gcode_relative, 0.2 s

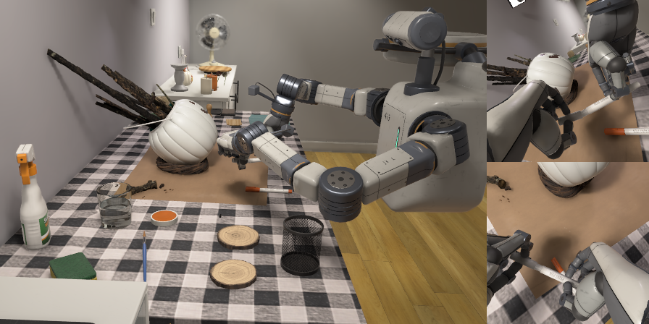R 396 -135 95, 5 55 -84, 37 -79 -49, 1, tips 16 34 107, 19 54 109, 7 45 62, -10 43 55, -22 42 51. L 475 -107 105, 2 -46 -89, -35 83 -44, 3, tips 16 -33 106, 19 -57 109, 6 -45 63, -10 -43 56, -22 -42 51. Camera 539 1021 507, -7 -94 -33, -100 6 3

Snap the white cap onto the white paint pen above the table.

T1 G91 G1 X-1.8 Y-1.1 Z-0.5 A0.1 B-0.2 C0.0 S0.0
T2 G91 G1 X2.7 Y2.1 Z0.1 A-0.1 B0.3 C0.1 S0.0
